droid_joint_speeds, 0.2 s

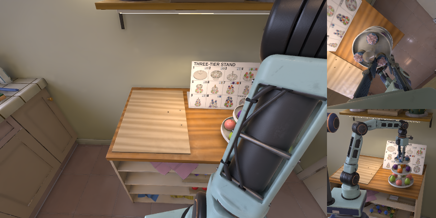R joints 23 16 -33 86 8 81 -7, 335 -356 292, 0 0 -100, -76 -65 1, 32. Torso joints 327. Base. Camera 3 122 620, 73 -11 -67, -15 -99 0

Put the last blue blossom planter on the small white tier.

[0.00, 0.01, 0.01, 0.05, 0.01, -0.06, 0.00, 0.81, 0.000, 0.000, 0.000, 0.00]
